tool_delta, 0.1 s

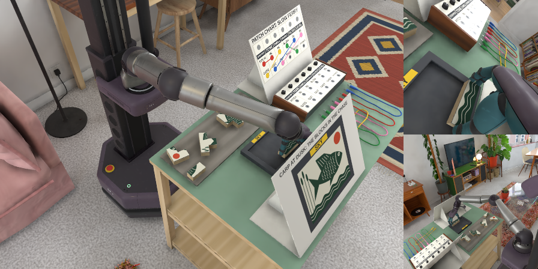R 313 925 742, 0 100 0, 69 0 72, 85, tips 16 -3 124, 24 97 125, 6 97 125, -11 43 56, -22 42 51. Base. Camera 1725, 0 76 65, 100 -1 0

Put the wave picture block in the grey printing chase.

R500501506500500500485t501515501i499491501m500493500r500500500l500500500 B500500500
